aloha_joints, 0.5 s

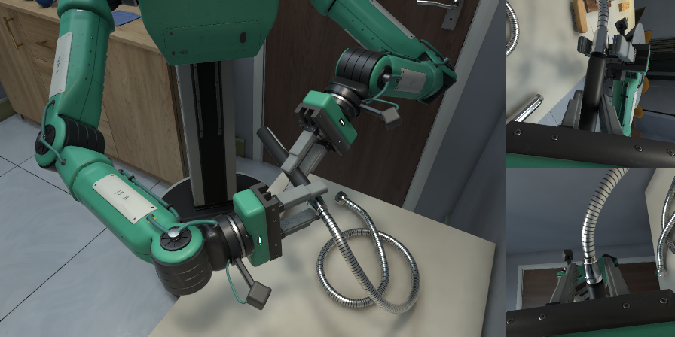R joints 58 13 -49 58 -42 71 2, 698 54 190, -21 97 7, 5 8 -100, 38. L joints 52 38 -49 114 61 -55 78, 623 46 185, 49 -71 -51, 2 -58 81, 23. Torso joints 641. Camera 1063 -138 605, -73 19 -66, 25 97 1
[0.907, 0.657, -0.860, 1.995, 1.071, -0.963, 1.356, 0.21, 1.020, 0.223, -0.855, 1.009, -0.728, 1.245, 0.041, 0.35, 0.641]

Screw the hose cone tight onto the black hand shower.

[0.905, 0.659, -0.859, 1.997, 1.071, -0.960, 1.354, 0.00, 0.947, 0.145, -0.754, 0.915, -0.608, 1.320, -0.095, 0.18, 0.641]
